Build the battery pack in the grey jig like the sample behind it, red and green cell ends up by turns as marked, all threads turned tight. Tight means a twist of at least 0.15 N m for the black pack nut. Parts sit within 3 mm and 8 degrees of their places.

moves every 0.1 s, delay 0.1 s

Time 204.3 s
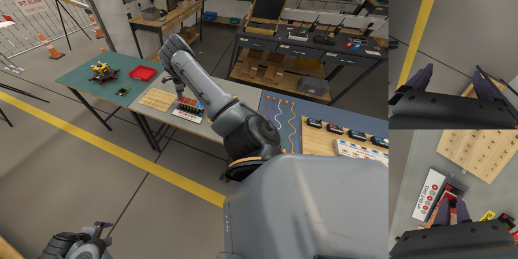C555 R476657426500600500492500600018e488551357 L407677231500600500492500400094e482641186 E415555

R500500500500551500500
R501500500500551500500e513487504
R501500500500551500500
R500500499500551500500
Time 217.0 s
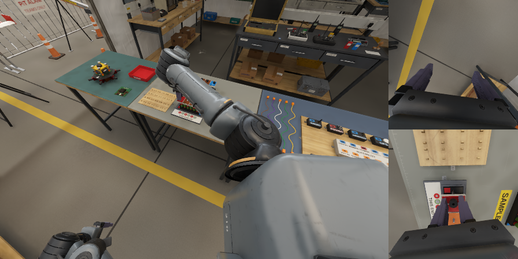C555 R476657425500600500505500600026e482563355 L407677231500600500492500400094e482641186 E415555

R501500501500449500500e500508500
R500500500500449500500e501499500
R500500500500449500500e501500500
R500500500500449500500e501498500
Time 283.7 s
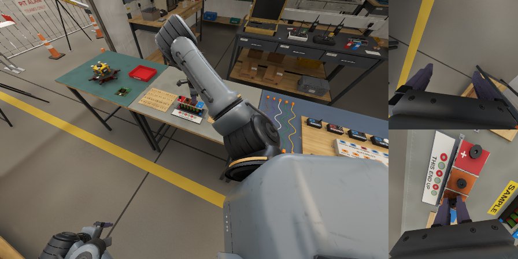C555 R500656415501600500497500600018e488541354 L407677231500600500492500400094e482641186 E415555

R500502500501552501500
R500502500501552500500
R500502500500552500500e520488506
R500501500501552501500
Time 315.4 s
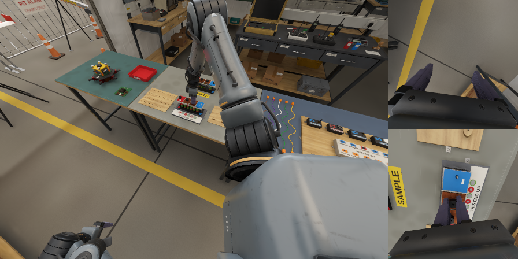C555 R500657415501600500490500400017e509531360 L407677231500600500492500400094e482641186 E415555

R500500500500510500500
R500500500500521500500
R500500500500525501500
R500500500500523501500
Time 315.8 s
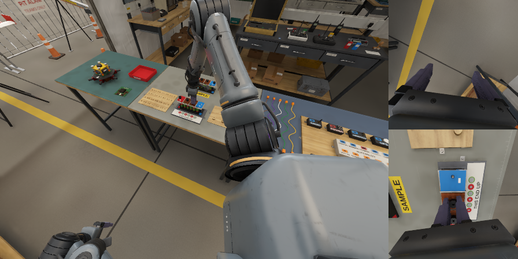C555 R500657415500600500466500406017e512530361 L407677231500600500492500400094e482641186 E415555

R500500500500514500500
hold
R500500500500502500500
hold
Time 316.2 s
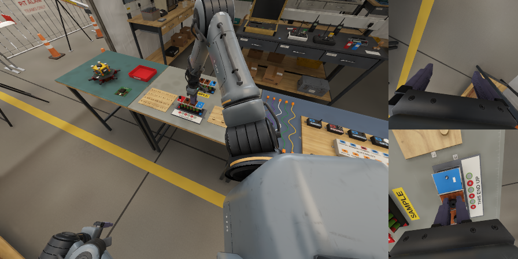C555 R500657415500600500455500411017e514530361 L407677231500600500492500400094e482641186 E415555

hold
R500500500500500500510
hold
hold
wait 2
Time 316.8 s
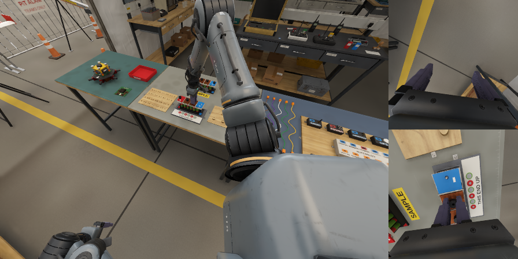C555 R500657415500600500455500411027e514530361 L407677231500600500492500400094e482641186 E415555

hold
R500498500
R503489498500499500500
R508482493500496500500
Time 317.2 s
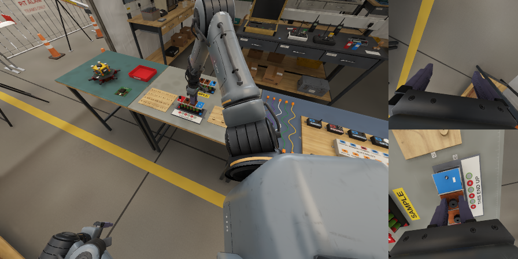C555 R501655414500600500455500411027e514529361 L407677231500600500492500400094e482641186 E415555

R520486483500491500500e495480486
R531494474500486500503e493482486
R536499470500483500500
R537502469500482500500
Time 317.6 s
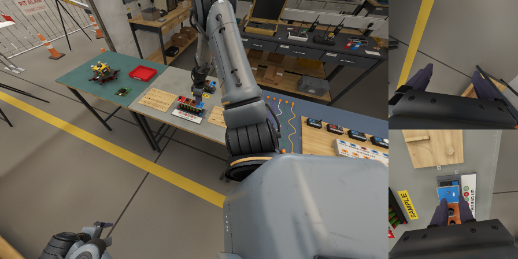C555 R512652404500600500473500404030e512521355 L407678231500600500492500400094e482641186 E415555

R537505469500482500500
R537507469499483500500
R537508470499483500500
R537509470500482500500
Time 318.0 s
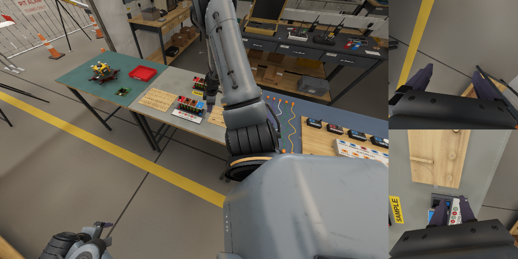C555 R529654391500600500500500400030e512520354 L407678231500600500492500400094e482641187 E415555

R537510469500482499500
R537511469500483499500
R537513469500483500500e510512511
R537514469500482500500e513515514
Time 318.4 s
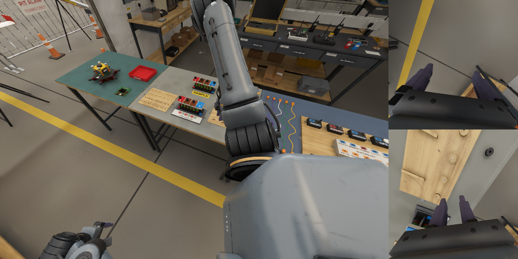C555 R545659377500600501527501404030e514524357 L407678231500600500492500400094e482641186 E415555

R537515469499482500500
R536517470499483500500
R535519471500483500500
R534519472500484500500
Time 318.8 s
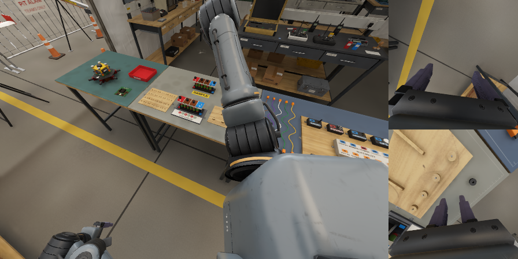C555 R561667364500600500551500414030e520534365 L407677231500600500492500400094e482641186 E415555

R526515479500488500500
R517510486500492500500
R509506493500495500500
R504503497
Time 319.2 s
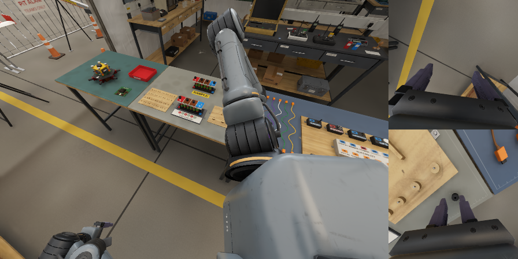C555 R569672357500600500563500422030e526542370 L407677231500600500492500400094e482641187 E415555

hold
R500500500
hold
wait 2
R500508500
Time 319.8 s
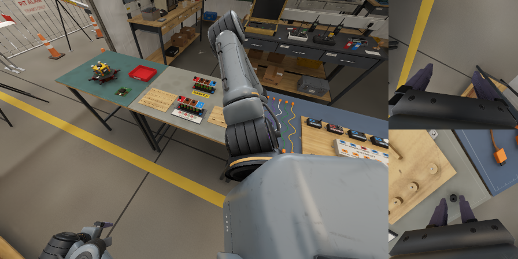C555 R570672357500600500563500422030e526543370 L407677231500600500492500400094e482641186 E415555

R499515499
R499516499
R500512499
R500507500
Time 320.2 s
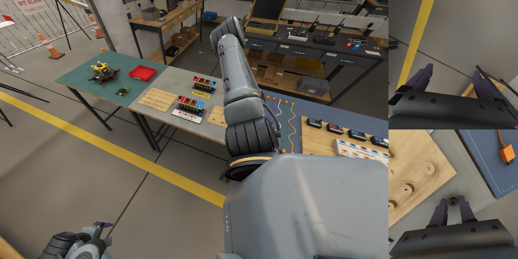C555 R570678356500600500563500422030e529547371 L407677231500600500492500400094e482641186 E415555

hold
hold
R500500500501499500469
hold
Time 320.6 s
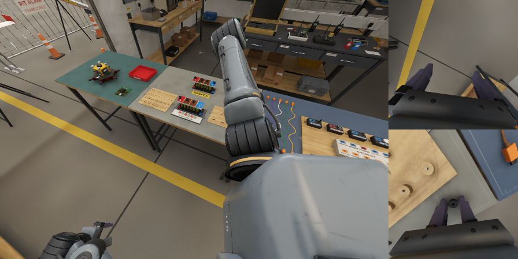C555 R570679356500600501563500423030e530548371 L407677231500600500492500400094e482641186 E415555

R500500500500500500500
hold
hold
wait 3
R500488500
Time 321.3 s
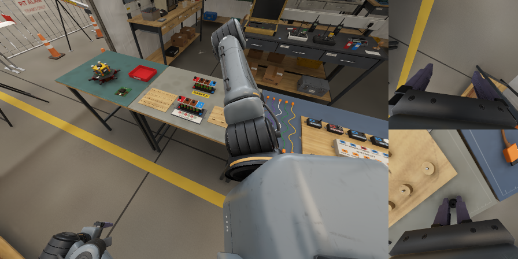C555 R570679356500600501563500423018e530548371 L407677231500600500492500400094e482641186 E415555

R498476502
R488471511500497500500
R478472521500493500500
R470478528499491500500
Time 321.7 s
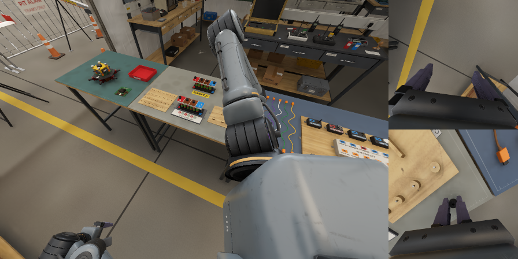C555 R566669360500600501566501425018e521537367 L407677231500600500492500400094e482641186 E415555

R466484531499490500500
R464486533500490500500e481477483
R464486533500490500500e484480483
R465486533500490500500
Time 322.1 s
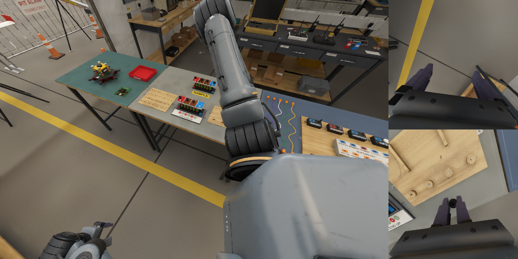C555 R551661373500600500576500436018e512527359 L407677231500600500492500400094e482641186 E415555

R465486533500490500500
R464485533500490500500
R465485533500490500500
R465486533501489500500
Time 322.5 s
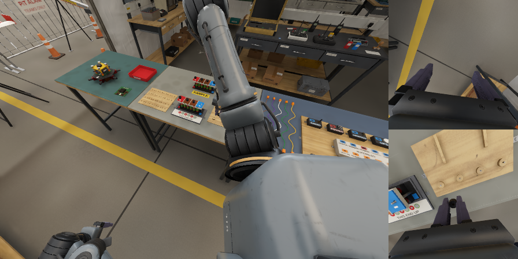C555 R534653391500600500585500448018e505521357 L405676235500600500492500400094e481640190 E415555

R464486533501489500500
R465486532500490501500
R467487531500491501500
R474490525500493500500
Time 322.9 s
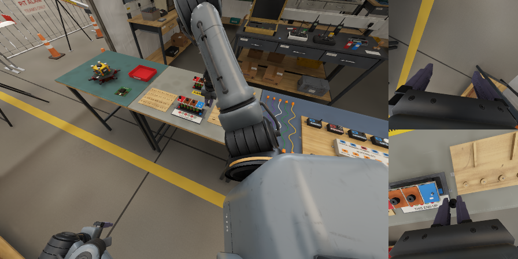C555 R519647406500600500593500462018e501521355 L405676235500600500492500400094e481640190 E415555

R482493517500491500500
R491496508500475500500e494504500
R497499502500457500500e488507499
R500500500500450501500
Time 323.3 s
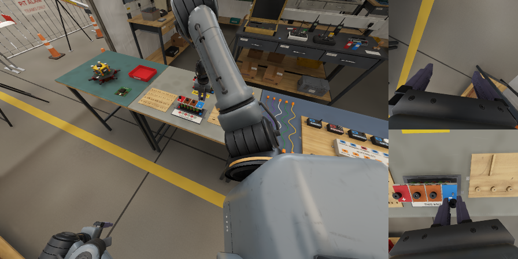C555 R512644412500600500600500492018e498524355 L406676235500600500492500400094e481640190 E415555

R501500500500448501500
R500500500500448500500
R500500500500448500500
R500500500500448500500
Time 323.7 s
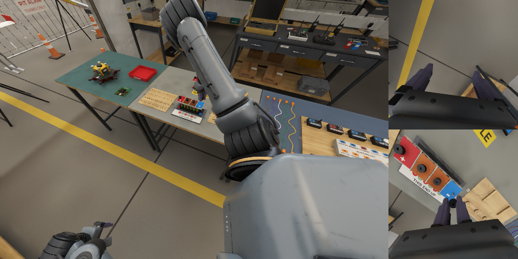C555 R513646409500600500576500565018e491531351 L407677231500600500492500400094e482641186 E415555

R500500500500448500500e488513499
R500500500500448500500
R500500500500448501500
R500500500500448500500
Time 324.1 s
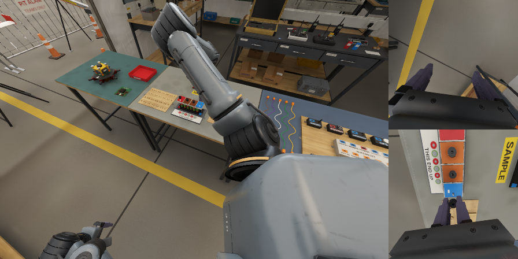C555 R513646409500600500516500599018e487536350 L407677231500600500492500400094e482641186 E415555

R501500500500448500500
R500501500500448500500e492514500
R500500500500448500500
R500500500500448500500
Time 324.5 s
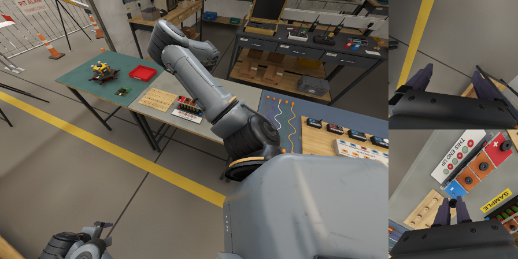C555 R513646409500600500433500574018e481545350 L407677231500600500492500400094e482641186 E415555

R500500500499448500500
R500500500500448500500e495514500
R501501500500452500500e499503500
R500505500500470500500
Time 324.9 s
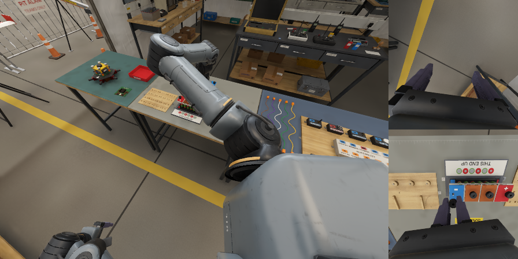C555 R513646409500600500400500505018e479550349 L407678231500600500492500400094e482641186 E415555

R500509500e502501502
R500508500500498500500
R500503500
hold
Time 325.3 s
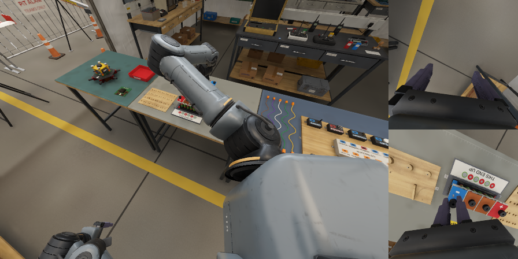C555 R512647412500600500401500487018e478549354 L406676235500600500492500400094e481640190 E415555

hold
hold
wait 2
R500508500
R500515500
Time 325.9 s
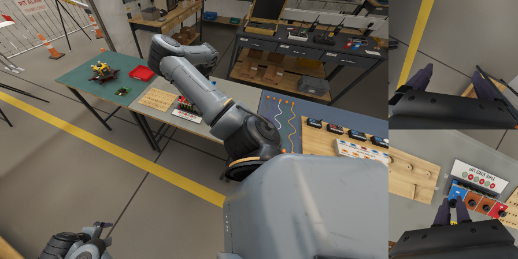C555 R512649412500600500401500487018e478550354 L405676235500600500492500400094e481640190 E415555

R500514500
R500511500501500500500
R500508500
R500506500
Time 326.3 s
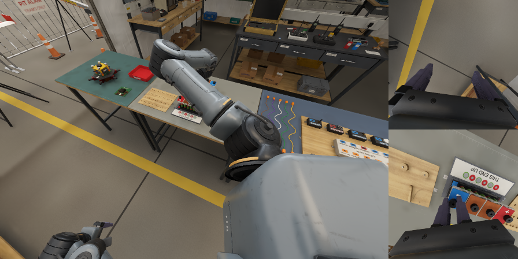C555 R512654412500600501401500487018e478553355 L405676235500600500492500400094e481640190 E415555

R500503500
hold
hold
R500502500
R500504500500504500500
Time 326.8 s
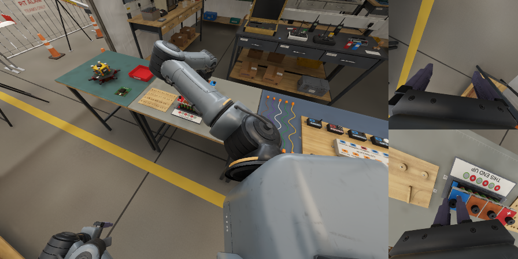C555 R512655412500600501401500487018e478553355 L405676235500600500492500400094e481640190 E415555

R500504500500522500500
R500503500500541500500e508485503
R500503500500550500500
R500503500500552500500
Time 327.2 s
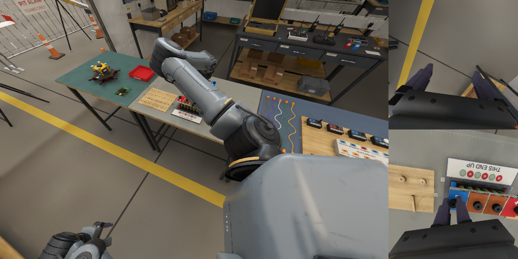C555 R513657409500600500404500528018e482550352 L407677231500600500492500400094e482641186 E415555

R500503500500552501500
R500502500500552501500
R500502500500552500500e514483504
R500503500501553500500
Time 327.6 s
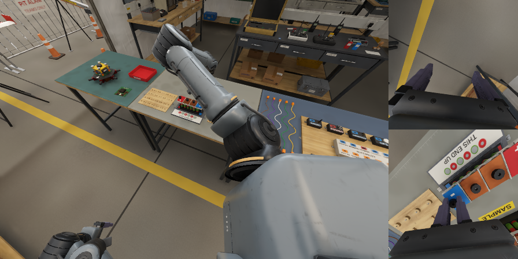C555 R513657409500600500452500588018e487543354 L407677231500600500492500400094e482641186 E415555

R500502500501553500500
R500502500500552500500
R500502500501552501500e518486505
R500502500501552501500
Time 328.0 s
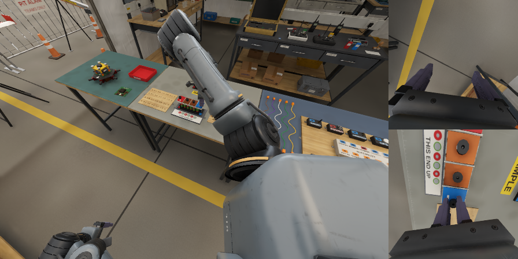C555 R513657409500600500518500598018e491538355 L407677231500600500492500400094e482641186 E415555

R500502500500552500500
R500502500500552500500
R500502500501552500500e521489505
R500502500501553500500
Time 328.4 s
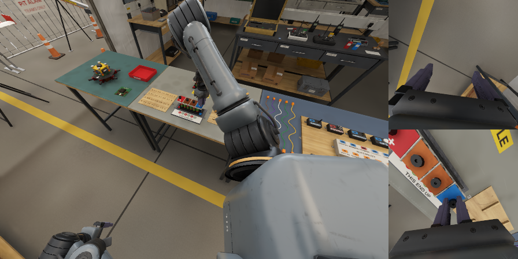C555 R513657409500600500588500548018e501531357 L407677231500600500492500400094e482641186 E415555

R500502500501553500500
R500502500500552500500
R500502500500552501500
R500502500501552500500
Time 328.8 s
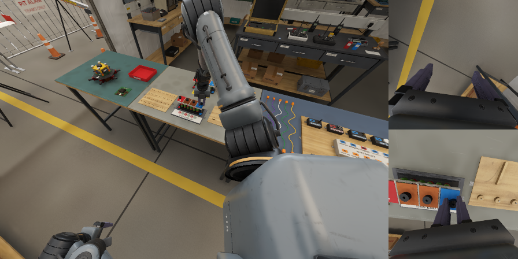C555 R513657409500600500596500472018e509527358 L407677231500600500492500400094e482641186 E415555

R500502500500552500500
R500502500500552501500e514499504
R500502500500552500500e504501502
R500502500500553500500e500501501
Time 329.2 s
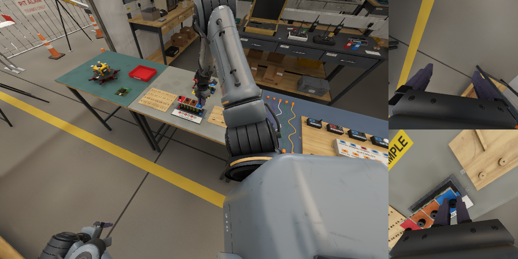C555 R513657409500600500548500413018e514526359 L407677231500600500492500400094e482641186 E415555

R500502500501553501500e501501501
R500502500501552500500e501501501
R500502500500552500500e499502501
R500502500500549501500
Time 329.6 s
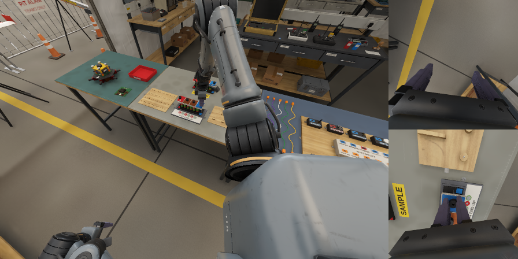C555 R513657409501600500472500404018e514526359 L407677231500600500492500400094e482641186 E415555

R500502500500531500500
hold
hold
hold
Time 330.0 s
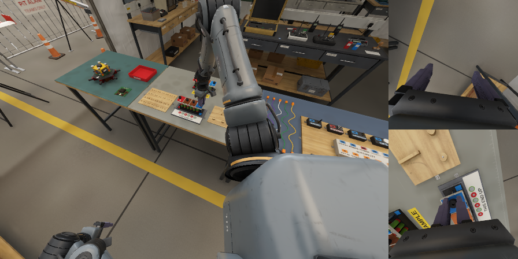C555 R513657409500600500439500420018e516526360 L407677231500600500492500400094e482641186 E415555

R500502500501500500510
R500502500501500500508
hold
hold
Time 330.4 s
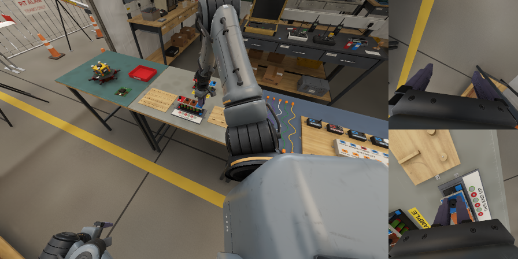C555 R513657409500600501439501420028e516526360 L407677231500600500492500400094e482641186 E415555

hold
hold
R500500500500489500500
R500500500500468500500
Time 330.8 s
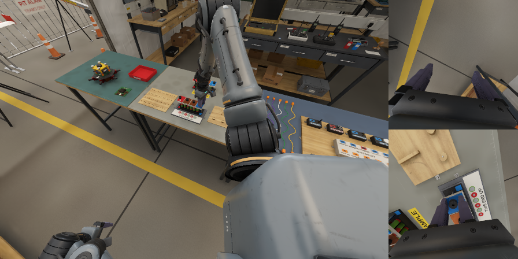C555 R513657409500600501445501417026e515526360 L407677231500600500492500400094e482641186 E415555

R500500500500453500500
R500500500499449500500
R500500500500449500500
R500499500500449500500
